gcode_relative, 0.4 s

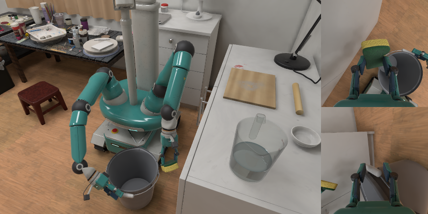R 602 178 244, 1 82 -57, -1 -57 -82, 46. L 445 386 430, 36 17 -92, 53 -85 5, 46. Camera 1038 575 1254, -72 -29 -63, -37 93 0

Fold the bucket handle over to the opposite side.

T1 G91 G1 X-1.3 Y3.3 Z16.9 A-0.3 B-5.5 C5.1 S46.2
T2 G91 G1 X0.0 Y0.0 Z0.0 A0.0 B0.0 C0.0 S45.5
